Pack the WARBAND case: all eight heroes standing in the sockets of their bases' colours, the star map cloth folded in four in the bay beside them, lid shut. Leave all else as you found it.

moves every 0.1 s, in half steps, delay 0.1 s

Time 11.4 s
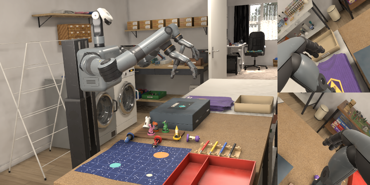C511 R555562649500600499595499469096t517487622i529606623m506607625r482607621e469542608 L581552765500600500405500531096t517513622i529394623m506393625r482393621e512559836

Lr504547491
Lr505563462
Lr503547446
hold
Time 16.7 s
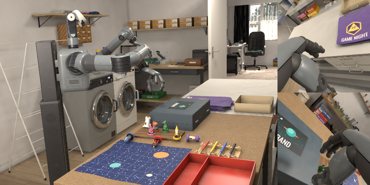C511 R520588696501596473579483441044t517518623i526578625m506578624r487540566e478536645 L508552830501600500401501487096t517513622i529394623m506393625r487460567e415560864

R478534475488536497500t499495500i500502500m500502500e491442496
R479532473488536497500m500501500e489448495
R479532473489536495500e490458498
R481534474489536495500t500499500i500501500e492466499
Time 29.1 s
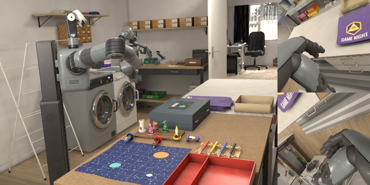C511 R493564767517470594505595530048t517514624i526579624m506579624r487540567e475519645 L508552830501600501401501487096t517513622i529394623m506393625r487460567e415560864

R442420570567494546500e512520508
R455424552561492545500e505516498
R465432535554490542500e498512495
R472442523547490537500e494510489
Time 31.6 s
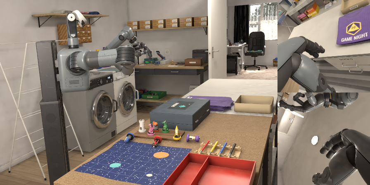C511 R517534758599504514493432573048t517514624i526579624m506579624r487540567e482531652 L508552831501600500401501487096t517513622i529394623m506393625r487460567e415560864

R579562408575540582500e458506433
R566574403574548575500e457506435
R548584399571554567500e455504434
R532588396566560558500e453504433
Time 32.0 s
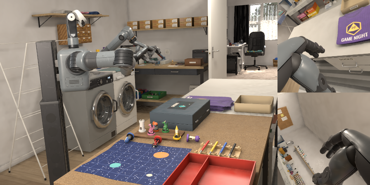C511 R530549739585552501549418530048t517514624i526579624m506579624r487540567e479534647 L508552830501600500401501487096t517513622i529394623m506393625r487460567e415560864

R515586399559564549500e455502438
R499582405549564542500e456498443
R488576411539564535500e457500445
R479566420532560527500e457500450
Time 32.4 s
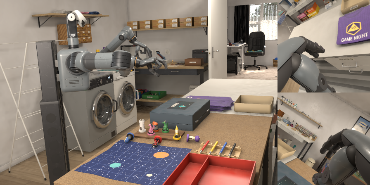C511 R531570714557582494575445462048t517514624i526579624m506579624r487540567e477535643 L508552830501600500401501487096t517513622i529394623m506393625r487460567e415560864

R472558430523554521500e457496450
R471546443517546516500e458492452
R474538455509536513500e459496455
R481526469506528511500e461490454
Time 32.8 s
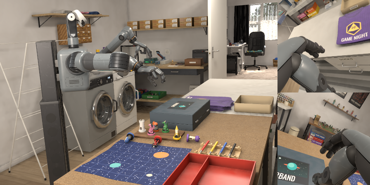C511 R524580700543590488562462432048t517514624i526579624m506579624r487540567e475536640 L508552830501600500401501487096t517513622i529394623m506393625r487460567e415560864

R488516483503518508500e463488459
R493506492499510502500e465488465
R498502495
hold
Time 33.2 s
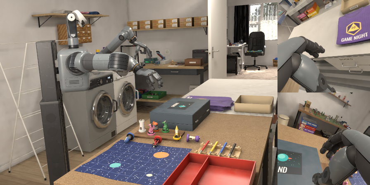C511 R522582698539591489559466427048t517514624i526579624m506579624r487540567e474536640 L508552830501600500401501487096t517513622i529394623m506393625r487460567e415560864

hold
hold
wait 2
R499496493
R499494488
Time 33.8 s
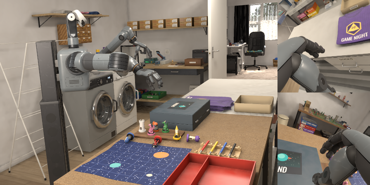C511 R522582698539591488559466427048t517514624i526579624m506579624r487540567e474536640 L508552830501600500401501487096t517513622i529394623m506393625r487460567e415560864

R499494488
R499498493
hold
hold
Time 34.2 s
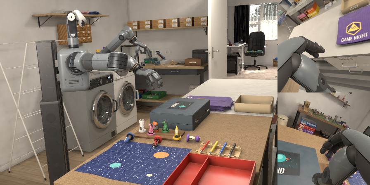C511 R522582696539591488559465427048t517514624i526579624m506579624r487540567e473536639 L508552830501600500401501487096t517513622i529394623m506393625r487460567e415560864

hold
R503502488496502498500t500506500i499495500m500495500 L508516497501508498500
R506506476493500497500t500511500i499489500m500489500 L518530490502516495500
R512514468493496497500t500512500i499489500m500488500 L528544482503524493500
R516520465494492495500t500502500i500499500m500499500 L535552476502530490500
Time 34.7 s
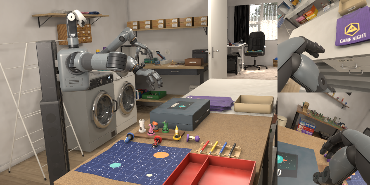C511 R523583691541590485558461429030t517523624i526570625m506570624r487540567e470535636 L512557828504600502400504497096t517513622i529394623m506393625r487460567e415562863

R519524458494490495500t501506498i500498499m500498499r500500498 L538560473503534488500
R521524453492490494500t500502500i500497500m500498500r500499500 L538562473506536487500
R521526448492490494500t500502500i500498500m500497500r500500499 L538560473506536487500
R522528446490488493500t500504500i500498500m500497500r500500499 L537558473506536487500
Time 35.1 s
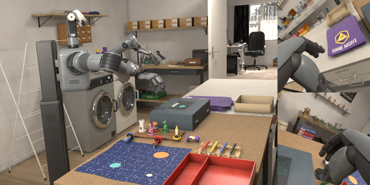C511 R527587682545587483561456435025t517527623i525568624m506568624r487540566e462535628 L519568822513599504403512520096t517513622i529394623m506393625r487460567e415569861

R521528454489488491500t500501500i500498500m500499500r500500501 L534554474506536487500
R516530464490486489500t500503500i500499500m500499500r500500501 L532552473506536487500
R514532473488486488500t500499500 L530550472506534487500
R512532483487486490500t500502500m500499500 L528548471506534487500
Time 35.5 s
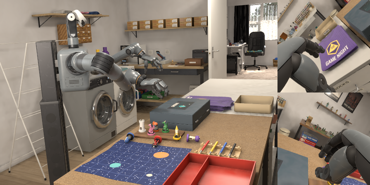C511 R532593671554582481564445446021t517529623i525567624m506566624r487540567e454535623 L528580814525597504415520549096t517513622i529394623m506393625r487460567e417573859

R506534505488484488500t500499500i500499500 L527548470506536487500
R500534529488484488500 L525548469508536488500
R494530548489488491500e504516500 L523544469508534488500
R489524559491490491500e514514508 L521540468506534487500
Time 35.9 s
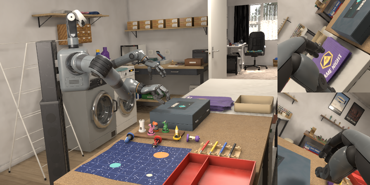C511 R532599675563575480564435459021t517528623i525566624m506566624r487540567e457541624 L534589806535594501433524571096t517513622i529394623m506393625r487460567e420576856

R486516566494492493500e515520511 L518540469505536489500
R485512568495496496500e513522510 L517538466507536490500
R485510568497496497500e512522512 L516536465508536488500
R485510568497496497500e512518512 L515534463506536487500
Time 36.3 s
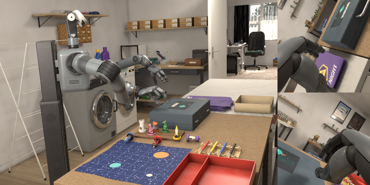C511 R529601686566572480563432463021t517528623i525566624m506566624r487540567e466548631 L538595799542591496454525585096t517513622i529394623m506393625r487460567e425578854

R484510570497496497500e513518515 L513532462506536487500
R484508570 L510528463508534488500
R483506567498498499500 L507526461508534488500
R483506567498498499500 L505526460508536488500
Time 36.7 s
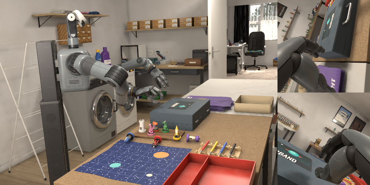C511 R524602702568570480563430466021t517528623i525566624m506566624r487540567e473556641 L540602788549586488484523596096t517513622i529394623m506393625r487460567e431580850

R483506567 L504522458508536488500
R482506569498498499500e491542509 L504522458506534487500
R482506569e464580501 L500520456506534487500
R482506564e450596499 L497516453508536488500
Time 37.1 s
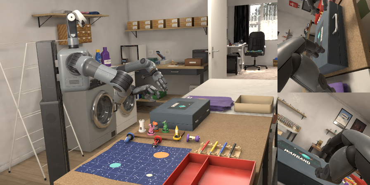C511 R520603715569570481563429468021t517528623i525566624m506566624r487540567e474571652 L541605779553582480508518598096t517513622i529394623m506393625r487460567e437581845

R482504555e451580502 L495514452508536488500
R484504554499500497500e459560503 L495512454507534490500
R488506547e465542500 L496510456507530490500
R491506540e473526492 L495510463506526492500
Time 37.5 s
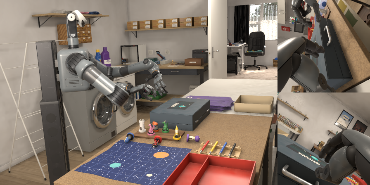C511 R517603727569569480562429468021t517528623i525566624m506566624r487540567e468587662 L540607767554579470535511593096t517513622i529394623m506393625r487460567e444581840

R494504528e478512481 L496508474502520495500
R495504520498498499500e482506472 L498506486502512496500
hold
L500504500500502500500
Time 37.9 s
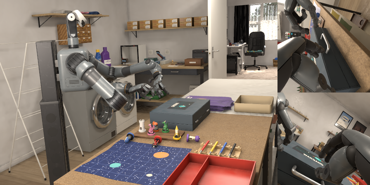C511 R515603732570569480562428469021t517528623i525566624m506566624r487540567e467591665 L539608761553577466547506588096t517513622i529394623m506393625r487460567e446581838

R502504505
hold
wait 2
R502504505 L500504504
R503506508
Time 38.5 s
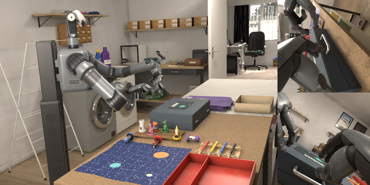C511 R515603732570569480562428469021t517528623i525566624m506566624r487540567e467590665 L539608761553577465548506588096t517513622i529394623m506393625r487460567e446581838

R502508510 L501506507
R500508509
hold
hold
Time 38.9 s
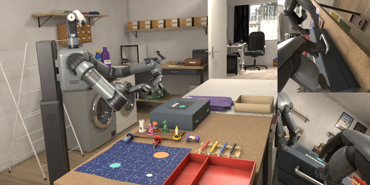C511 R515604733570569480562428469021t517528623i525566624m506566624r487540567e467591666 L539609762553577465548506588096t517513622i529394623m506393625r487460567e446581838

R513518501e478502457 L501516498
R524536500e466514458 L498534495
R533552500e456524462 L497552492
R539560500e451528467 L496562489
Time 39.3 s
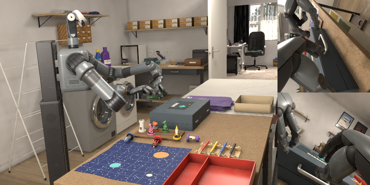C511 R518609733570569480562428469021t517528623i525566624m506566624r487540567e462595666 L539613760553578466548506588096t517513622i529394623m506393625r487460567e446583836

R537556497e458522468 L495570487
R530544496e474508466 L493572486
R528534497 L494560480500502500500
R526530496t500502500i500499500m500498500 L495546476
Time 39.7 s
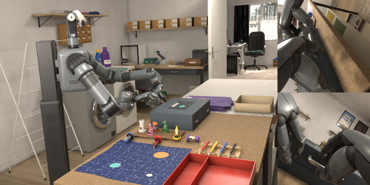C511 R526619732570569480562428469021t517528623i525566624m506566624r487540567e458599667 L537627757553577465548507587096t517513622i529394623m506393625r487460567e445588832

R521526496t500504500i500496500m500496500 L496530479
R517522497 L497520483
R512514499t500504500i500496500m500497501 L498512484
Rt500503500i500496500m500498501 L500512485
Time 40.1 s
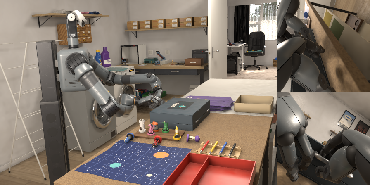C511 R529623731570568480562428469013t517531623i525562624m506560623r487540567e458599667 L537632752553577465549506587096t517513622i529394623m506393625r487460567e445589830

Rt500503500i500496500m500497501 L505510489
Rt500504500i500496500m500497501 L506506496
Ri500496500m500497501 L507504499
Rt500504500i500496500m500496500 L507504499
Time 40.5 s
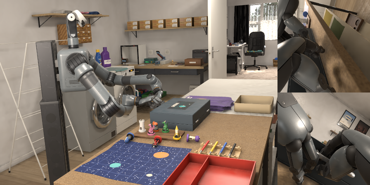C511 R530623731570569480562428469005t517535623i524558624m506555624r487540567e458599667 L537633749553577465549506587096t517513622i529394623m506393625r487460567e446589828

Rt500504500i500496500m500496500 L510502498
R501504503t500504500i500495500 L514502498
Rt500504500 L518502495
Rt500501499i500499499 L518504495
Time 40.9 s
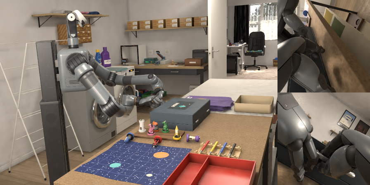C511 R530623731570569480562428469000t517540623i524554625m506551625r487540567e458599667 L540633748553577465549506587096t517513622i529394623m506393625r487460567e449589826

Rt501510496i500494497m500495497r500500498 L516504494
Rt502520491i499488495m500490494r500500497 L518502495
Rt504527486i499483493m500486492r500500497 L515502496
Rt502518492i499486495m500491495r500500497
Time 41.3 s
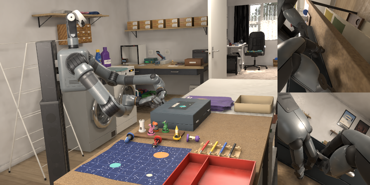C511 R530623731570569480562428469000t517545621i524555625m506549623r487540564e458599667 L542634747552578464550506586096t517513622i529394623m506392624r487460567e451588824

R498504505500500500500t503522488i499482492m500489493r500500497
Rm500490494r500500497 Lm500502501
Rt503523488i498481492m500489494r500500497
Rr500500497 L510502498
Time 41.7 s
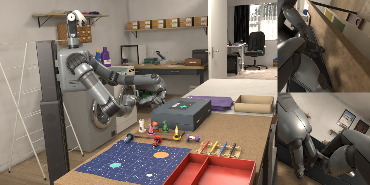C511 R531624730570569480562428468000t518547621i524555625m506548622r487540561e458599667 L542634747552578464550506586096t517513622i529394623m506392624r487460567e451588823

L513502495m500503501
R496498509r500501498 L519500493
R496492509i498480491 L521500492
R496484509r500501499 Lm500503502
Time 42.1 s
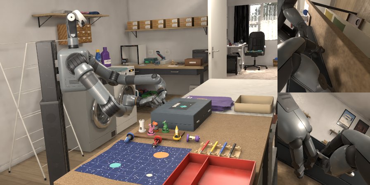C511 R531623730569569479562428468000t518547621i524556625m506548623r487541558e458599667 L543634746551578464551506586096t517513622i529394623m506392624r487460567e453587822

R493476510r500501499 Lm500504502
R491466511i498481492m500488493r500501499
R492460514r500501499 Lm500506502
R492462512502496496500r500501499
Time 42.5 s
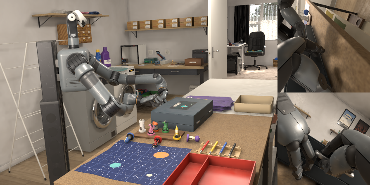C511 R532620729569570479563429468000t518546621i524556625m506547623r487542557e459598666 L544633745551577462552507585096t517513622i529394623m506390624r487460567e453587822

R492464512 Lm500508503
R492468512e501484463 Lm500509503
R492472514 Lm500510503
R489488510 Lm500508502
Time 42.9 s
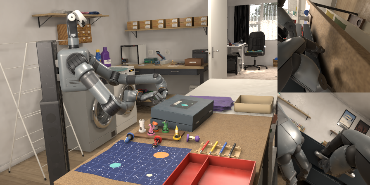C511 R533615729570569481562428468000t518547621i524556625m506547623r486543556e460596665 L544634745551578463552506585096t517513622i529394623m506393625r487460567e453587821

Lm500507501
hold
Lm500505500
Rt503521489i498482492m500491494 L508496501
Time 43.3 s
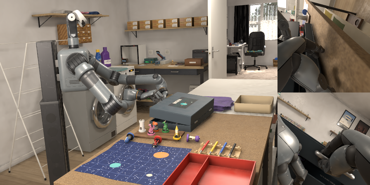C511 R533614729570569481562428468000t518547621i524556625m506546623r486543556e460596665 L544634745551578464551506586096t517513622i529393623m506394626r487460567e453587821

Rt502517492i499484494m500493496 L501490518
Rt501514494i499485495m500494497 L495480535m500504500
Rt501512495i499487495m500495497 L503458552
R495494506t501511495m500496497 L511438562m500498500
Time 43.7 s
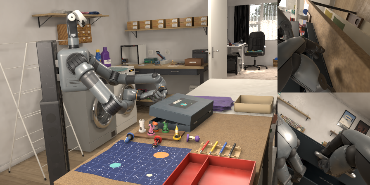C511 R532614730570569481562428469000t518546621i524556626m506546623r486543556e460596665 L544631750552578465550506586096t517513622i529394623m506398625r487460567e451586826

R503480503501504498500t501510496i499488496m500497498 L520418564m500496499e521460521
R512460497501510498500i499490496 L518416558499496502500m500495499e522458519
R524436491500512500500t501509496 L508430554498490504500e511468518
R533420484500510500500 L497450549497484507500
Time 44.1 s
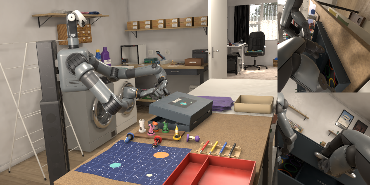C511 R534607729569569478560428465000t518545622i524555625m506547623r486543556e463594667 L547613763553578466547506588096t517513622i529394623m506394624r487460567e451579834

R543414478501504498500t501508497i499491497 L491470544493476510500
R550416472e513462442 L489484539494468513500
R557420466501498498500e510458439 L485490537494466513500
R560426464503498499500e506460439 L483492538494466513500
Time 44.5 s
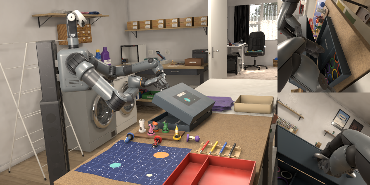C511 R545586722570568477559428464000t518544622i524554625m506546623r486543556e469587663 L545606773553581475524514596096t517513622i529394623m506393624r487460567e444579841

R566432460503498499500e503462440 L482494540493466515500
R572438458e500462441 L483494538493466515500
R576446453501498498500m500498499e497462444 L485496539494466513500
R579454450e494464445 L485496539494466513500
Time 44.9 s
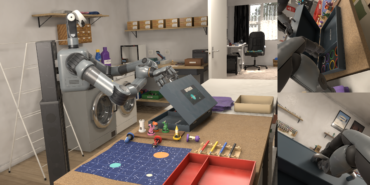C511 R558573714570568479559428464000t518544622i524554625m506545622r486543556e473579659 L541604780550585483500519598096t517513622i529394623m506393624r487460567e435579848

R583462447503498499500e494468449 L485494539494466513500
R586470446503498497500t500508497e494470451 L485494539494466513500
R589480444e493472457 L485496539493466515500
R591488444501498498500e492474464 L486494542493466515500
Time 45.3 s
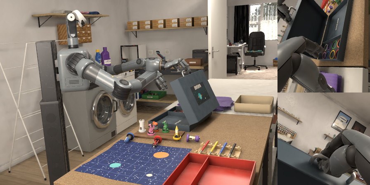C511 R575563703572567481558427463000t518545622i524554625m506545622r486543556e476572656 L537602789545589492473522594096t517513622i529394623m506393624r487460567e427578853

R592496443501496498500e494476469 L486494542493466515500
R589502444e496480474 L484496541495466515500
R584510446503498499500i499492497m500498499e498484484 L484494541496466514500
R577514451503498497500e500486489 L484494541494466513500
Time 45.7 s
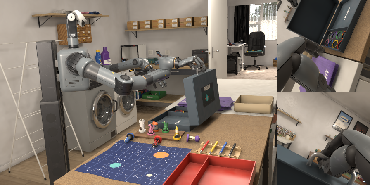C511 R595561691572567482558427464000t518545622i524554625m506546623r486543556e479566656 L533600797536593499447521582096t517513622i529394623m506393624r487460567e421576856

R558516465m500499499 L484494541494466513500
R539514478501498498500m500498499 L484494541493466515500
R519510491 L483494543493466515500e508508493
L483494543493466515500
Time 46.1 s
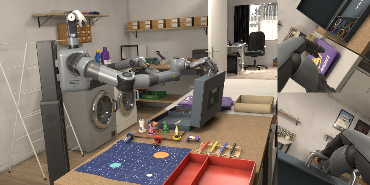C511 R606563683573566484558427463000t518545622i524554625m506547623r486543556e480565658 L529598805526596502426519564096t517513622i529394623m506393624r487460567e416576857

R500504504 L484494541494464513500
L484494541494466513500
L483494543493466515500
L485494544493466515500
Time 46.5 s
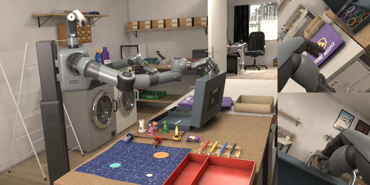C511 R606563683574566484558427463000t518545622i524554625m506546623r486543556e480565659 L525596814516599503410513542096t517513622i529394623m506393624r487460567e413576858

L484494541496466514500
L484494541496466514500
L485496537494470513500
L488496532495476511500
